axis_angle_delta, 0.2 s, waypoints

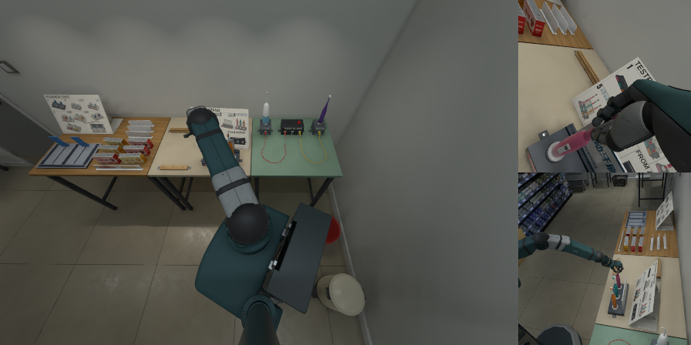R 652 -426 239, 1 1 -100, 78 -62 0, 3, tips 16 37 123, 23 53 125, 6 57 125. Base. Head -64 57. Camera -29 110 1055, 24 -48 -84, -90 -44 0

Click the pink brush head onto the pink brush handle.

position: 0.0 0.0 0.0; rotation: 0.46 -0.70 0.55 0.1; gripper: 0.0; thumb: 0.1 1.0 -0.4; index: -0.1 -0.4 -0.1; middle: 0.0 -0.7 -0.3
base: 0.0 0.0 0.0
